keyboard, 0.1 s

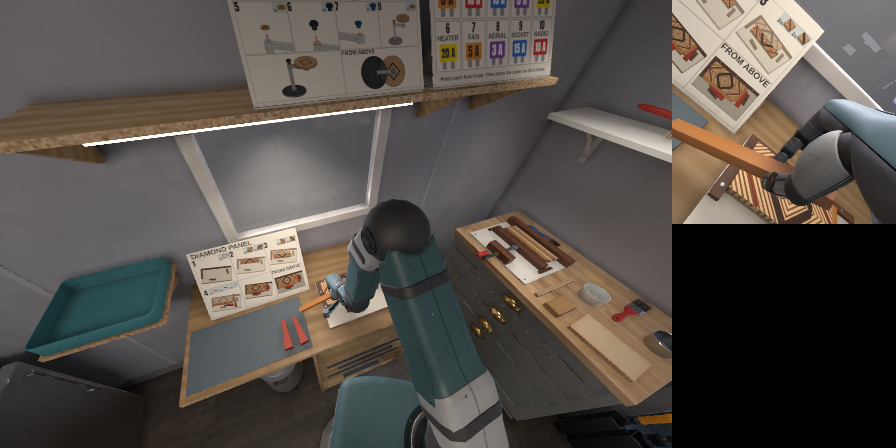R -16 785 419, -9 99 10, -36 -12 93, 6, tips 16 32 124, 16 60 125, 7 45 62. Base. Camera 942, 0 70 71, 100 0 0

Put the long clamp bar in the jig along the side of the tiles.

> d23 r3 w4 e1 l2 x6
